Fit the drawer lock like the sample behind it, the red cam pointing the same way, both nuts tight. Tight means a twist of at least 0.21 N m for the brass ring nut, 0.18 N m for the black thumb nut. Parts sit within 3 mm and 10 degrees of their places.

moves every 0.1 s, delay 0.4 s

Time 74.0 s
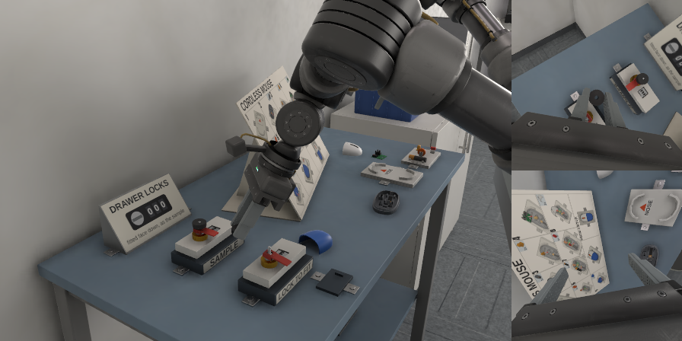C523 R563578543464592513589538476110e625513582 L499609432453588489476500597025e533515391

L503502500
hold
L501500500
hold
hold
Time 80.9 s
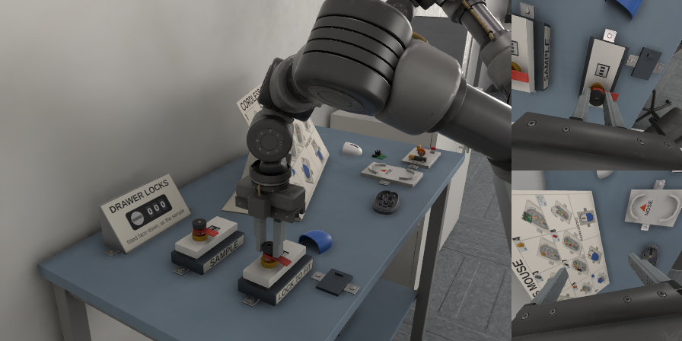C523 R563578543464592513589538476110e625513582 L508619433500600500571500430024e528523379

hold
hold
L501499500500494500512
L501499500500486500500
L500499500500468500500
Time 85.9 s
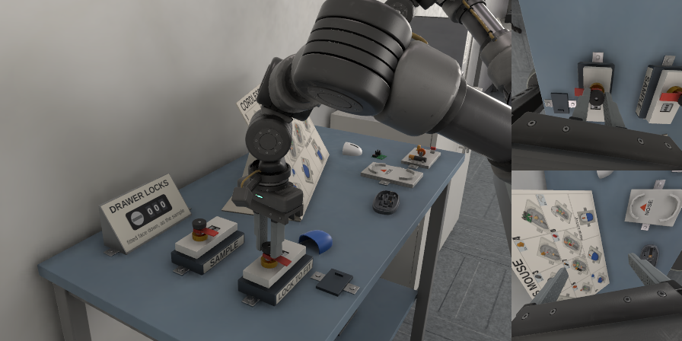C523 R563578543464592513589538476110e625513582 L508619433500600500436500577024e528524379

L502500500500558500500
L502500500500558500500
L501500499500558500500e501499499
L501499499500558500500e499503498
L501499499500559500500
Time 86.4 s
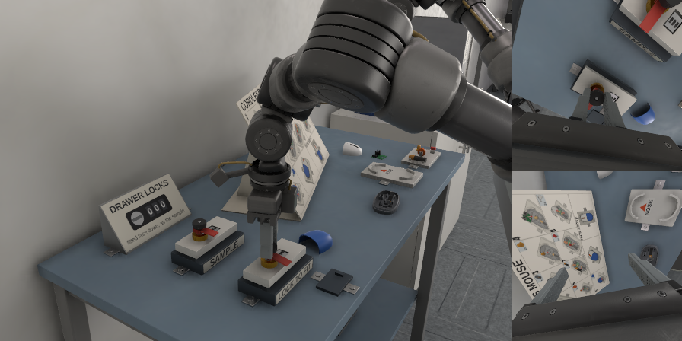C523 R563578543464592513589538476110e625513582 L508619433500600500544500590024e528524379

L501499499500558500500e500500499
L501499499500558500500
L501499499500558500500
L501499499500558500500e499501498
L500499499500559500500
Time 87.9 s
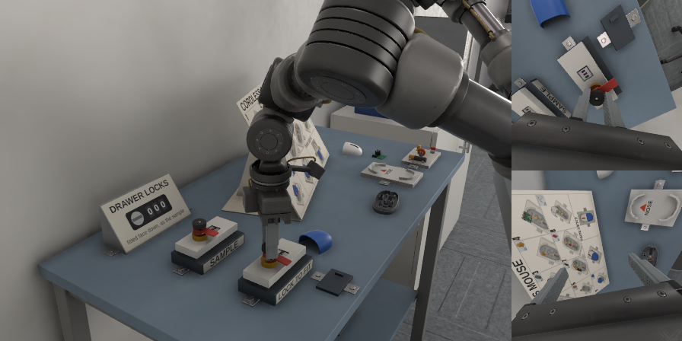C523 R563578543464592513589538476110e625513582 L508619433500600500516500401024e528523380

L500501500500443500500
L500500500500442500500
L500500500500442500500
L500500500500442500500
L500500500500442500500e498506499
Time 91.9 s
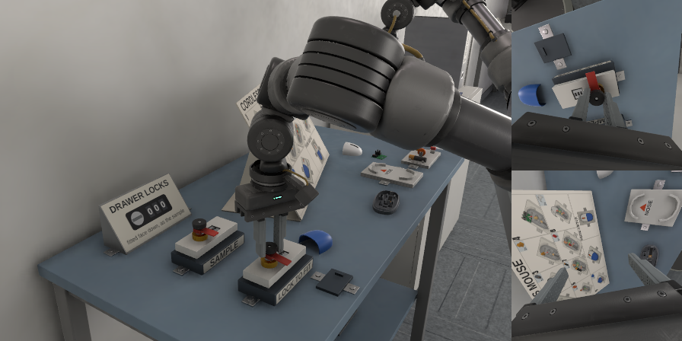C523 R563578543464592513589538476110e625513582 L508619433500600500404500473024e526528378

L501499500500558500500e501498501
L501499500500558500500
L501499500500558500500
L501499500499558500500e500500502
L502499500500558500500
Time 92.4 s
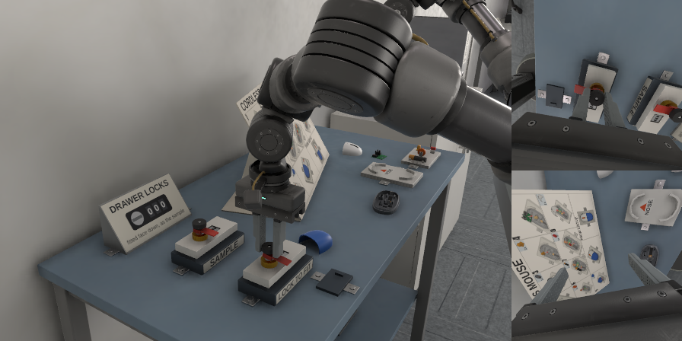C523 R563578543464592513589538476110e625513582 L508619433500600500429500570024e528524379

L502499500500558500500
L502499500500558500500e499500500
L501499500500558500500e498504498
L501499499500559500500
L501499499500559500500e500500500
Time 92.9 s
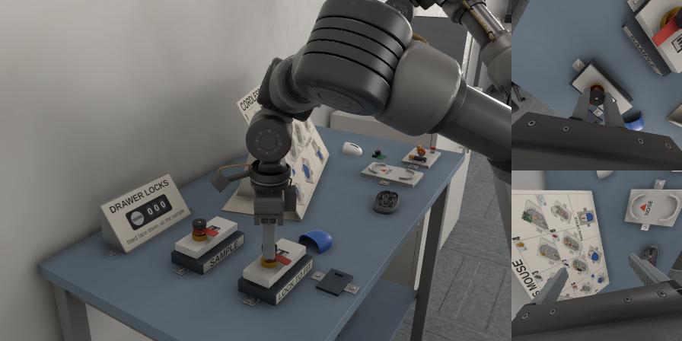C523 R563578543464592513589538476110e625514582 L508619433500600500515500599024e528524379

L501499499500558500500e499501499
L501499499500558500500
L501499499500558500500
L501499499500559500500e500501499
L501499499500559500500
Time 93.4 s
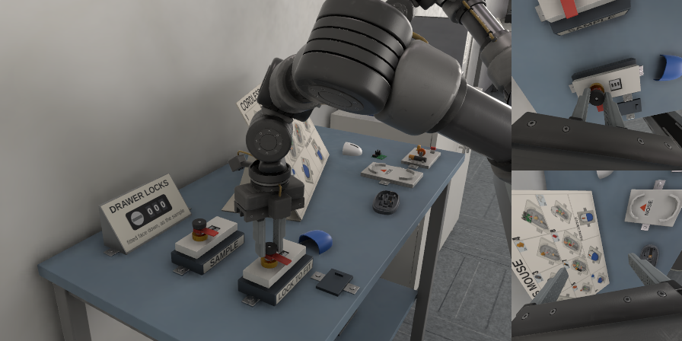C523 R563578543464592513589538476110e625513582 L508619433500600500593500537024e528524379

L500499499500558500500
L500499499500558500500
L500499499500554501500
L500499499500535501500
L500499499500514500500
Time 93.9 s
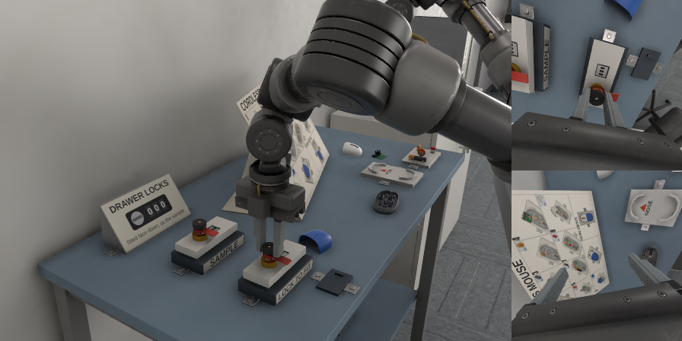C523 R563578543464592513589538476110e625513582 L508619433500600500571500430024e528524380

hold
hold
L500499500500494500512
L500499500500485500500
L500499500500468500500
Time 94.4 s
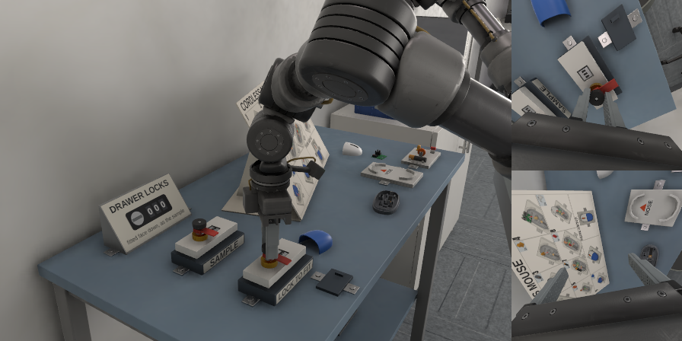C523 R563578543464592513589538476110e625513582 L508619433500600500516500401024e529522380

L500499500500452500500e498504497
L500500500500443500500
L500500500500442500500
L500500499500443500500
L500500499500442500500
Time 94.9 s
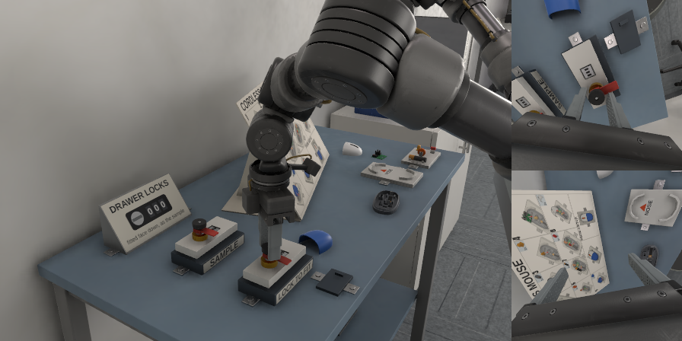C523 R563578543464592513589538476110e625513582 L508619433500600500538500408036e528523380

L501500500500442500500e497506498
L501500501500442500500
L500500500500442500500
L500500500500442500500
L500500499500441500500e498506498
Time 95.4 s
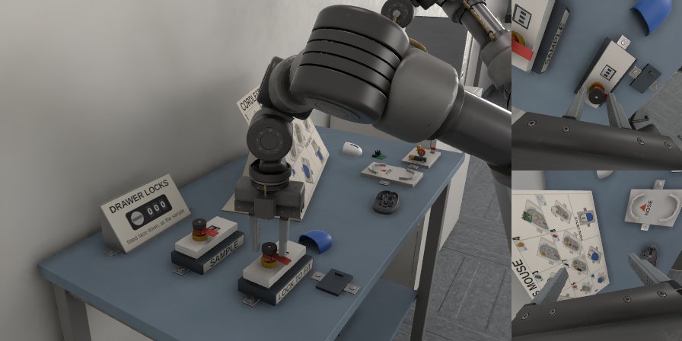C523 R563578543464592513589538476110e625513582 L508619433500600500600500496036e526528378

L500500500500441500500e501498501
L500500500500442500500e502496502
L501499500500442500500
L501500500500441500500e499503499
L500500500500442500500e501497502
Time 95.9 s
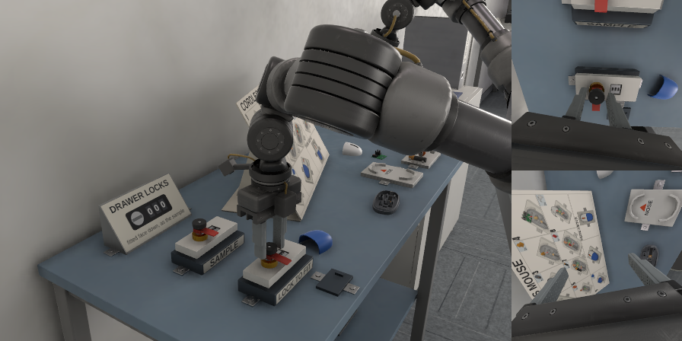C523 R563578543464592513589538476110e625513582 L508619433500600500553500585036e525530377

L500500500500442500500
L500499500500442500500e499503499
L500500500500442500500e501497501
L500500500500442500500
L500500500500442500500e499501500
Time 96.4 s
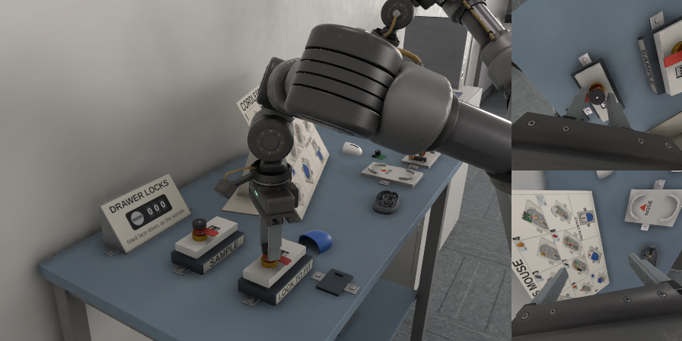C523 R563578543464592513589538476110e625513582 L508619433500600500463500593036e525530377

L500500500500442500500e499502499
L500500500500442499500e501497501
L500500500500442499500
L500500500500442500500e499503498
L500500499500446500500
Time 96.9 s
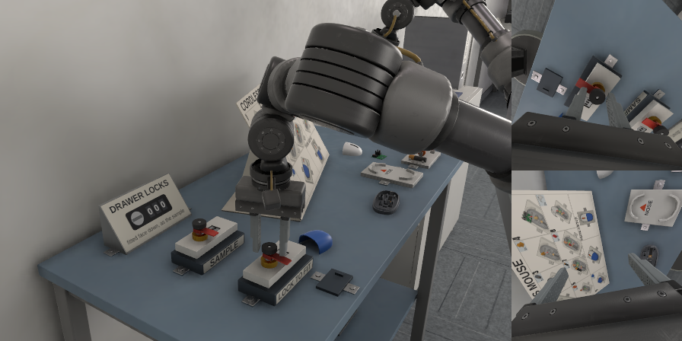C523 R563578543464592513589538476110e625513582 L508619433500600500401500514036e525530377

L500500500500466500500
L500500500500486500500
hold
hold
L501500500500507500464
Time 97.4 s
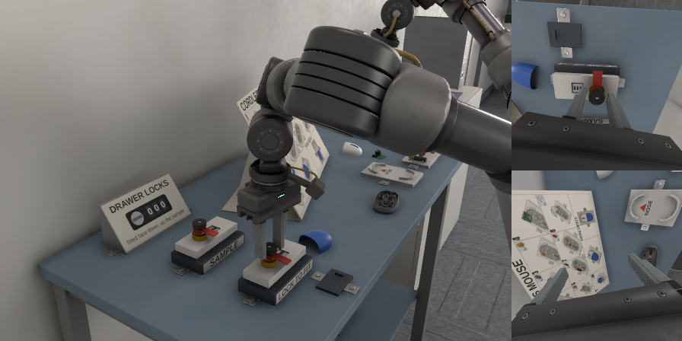C523 R563578543464592513589538476110e625513582 L508619433500600500437500422036e525531377

L501500500500515500500
L500499500500532500500e502494501
L500499500500548500500
L500499500500557500500
L500499500500558500500e504491502
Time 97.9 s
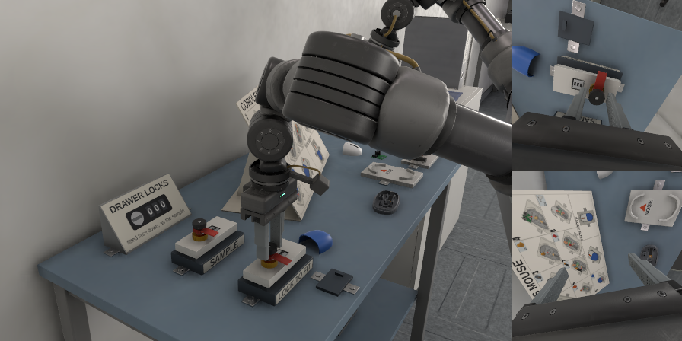C523 R563578543464592513589538476110e625513582 L508619433500600500444500417036e524532376

L500499500500558500500
L501499501500558500500
L501499501500559500500e504491503
L501499501500559500500
L501499500500558500500
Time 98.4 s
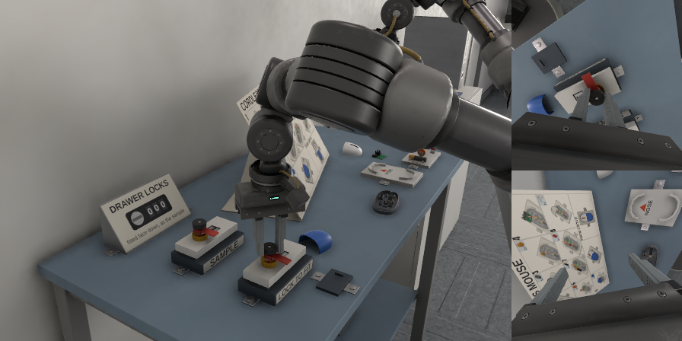C523 R563578543464592513589538476110e625513582 L508619433500600500400500494025e526528378

L501499500500558500500
L501499500500559500500
L502499500500559500500
L502499500500558500500e500499500
L502499500500557500500e498505497
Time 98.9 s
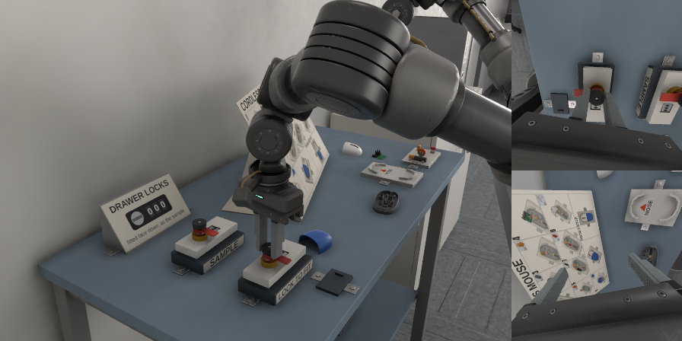C523 R563578543464592513589538476110e625513582 L508619433500600500444500583025e527525379

L502499500500558500500
L502499500500559500500
L501499499500558500500e499501500
L501499499500558500500
L501499499500558500500
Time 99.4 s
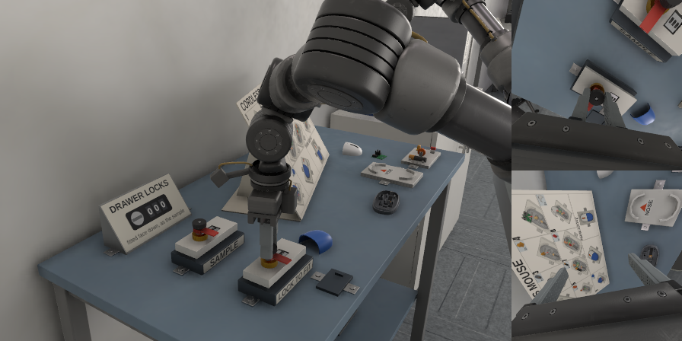C523 R563578543464592513589538476110e625514582 L508619433500600500544500590025e528525379

L501499499500558500500e500501499
L501499499500558500500
L501499499500557500500
L501499499500558501500e500499500
L500499499500558501500e499502498
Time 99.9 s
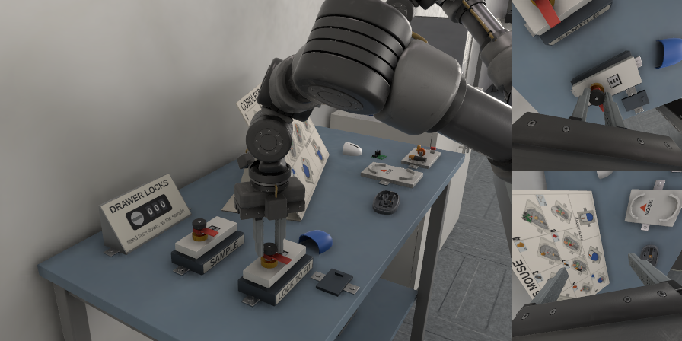C523 R563578543464592513589538476110e625513582 L508619433500600500600500506025e528524379

L500499499500559500500
L500499499500554500500
L500499499500535500500
L500498499500513500500
hold
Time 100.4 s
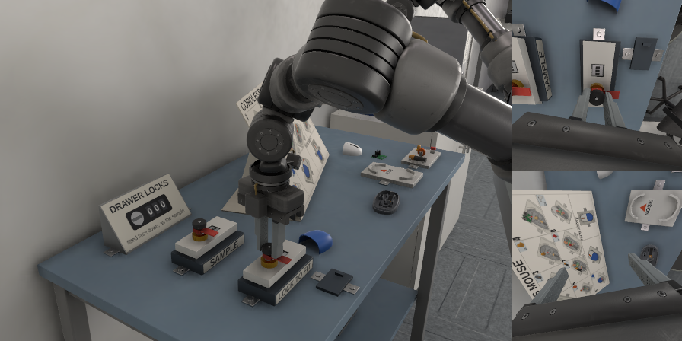C523 R563578543464592513589538476110e625513582 L508619433500600500555500417025e528524379

hold
L500498500500494500511
L500498500500485500500
L500499500500468500500
L500500499500452500500
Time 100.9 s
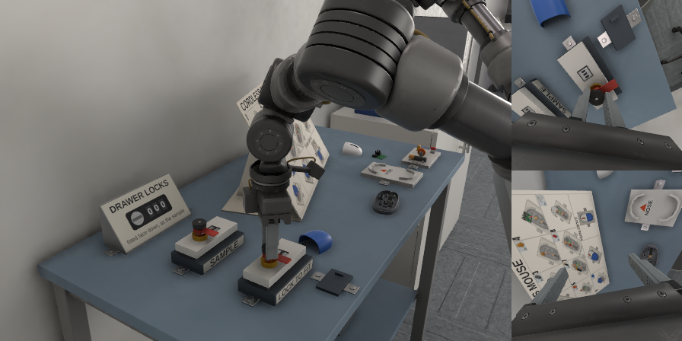C523 R563578543464592513589538476110e625513582 L508619433500600500517500401025e528523380

L500501500500444500500
L500500500500442500500e497507497
L500500500500442500500
L500500500500441500500
L500500500500442500500
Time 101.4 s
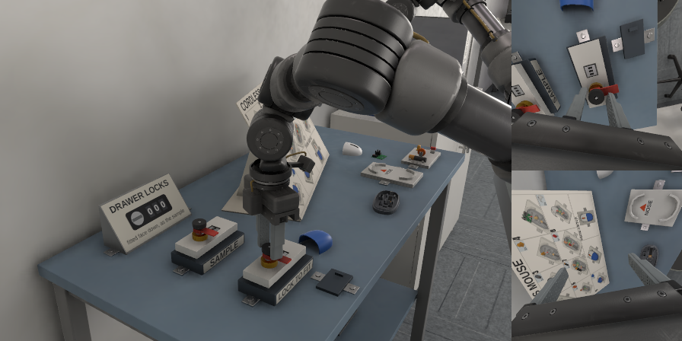C523 R563578543464592513589538476110e625513582 L508619433500600500564500423036e527526378

L500500500500442500500e498505497
L500500500500442500500
L501499500500442500500e499503499
L501500500500441500500e501498500
L500500500500442500500
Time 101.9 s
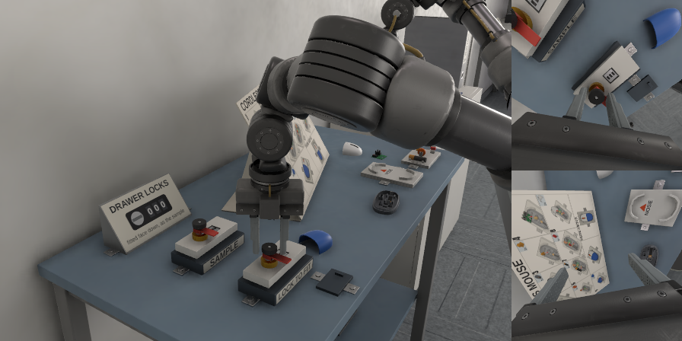C523 R563578543464592513589538476110e625513582 L508619433500600500599500517036e525530377

L500500500500442500500e499502500
L500500500500441500500e501497501
L500500499500442500500
L501500500500442500500e499502500
L500500500500442500500
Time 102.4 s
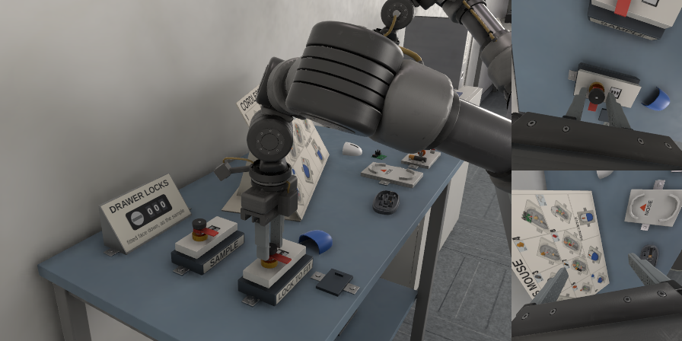C523 R563578543464592513589538476110e625513582 L508619433500600500535500594036e525531376

L500500500500442500500e501497502
L500500500500442499500
L501499500500441499500e500500501
L500500500500442500500e501497501
L500500500500441500500e502496502
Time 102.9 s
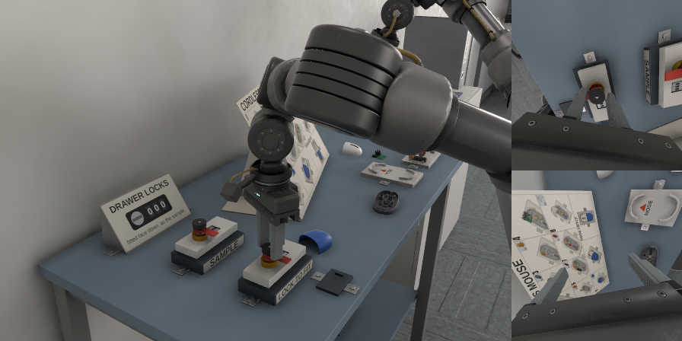C523 R563578543464592513589538476110e625513582 L508619433500600500436500577036e525531376

L500500500500441500500
L500499500500441500500e499503499
L500500499500442500500e501497501
L500500500500446500500
L501500500500465500500
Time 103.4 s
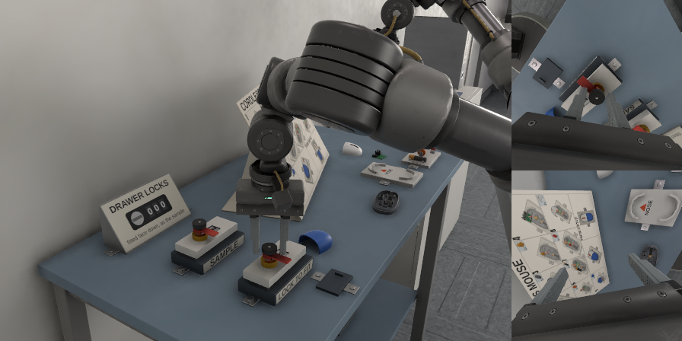C523 R563578543464592513589538476110e625514582 L508619433500600500401500483036e525530377

hold
hold
hold
L500500500500506500464
L500500500500514500500
